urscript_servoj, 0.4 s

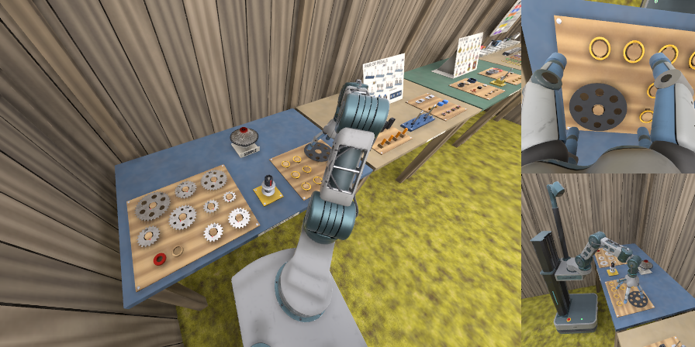R joints 42 -6 29 84 1 68 -100, 531 -367 90, -1 0 -100, 46 89 0, 160, tips 0 -93 158, 93 0 158, 0 93 158, -93 0 158. Torso joints 551. Base. Camera 14 140 673, 62 -19 -76, -30 -95 0
servoj([0.7294, -0.0990, 0.4979, 1.4716, 0.0134, 1.1842, -1.7391])
rq_move(0)
set_thumb([0.000, -0.093, 0.158])
set_index([0.093, 0.000, 0.158])
set_middle([0.000, 0.093, 0.158])
set_ring([-0.093, 0.000, 0.158])
set_torso([0.551])
set_base([0.000, 0.000, 0.0000])

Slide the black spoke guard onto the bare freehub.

servoj([0.6524, -0.0755, 0.7751, 1.1742, 0.0005, 1.1931, -1.5867])
set_base([0.000, 0.000, -0.0001])
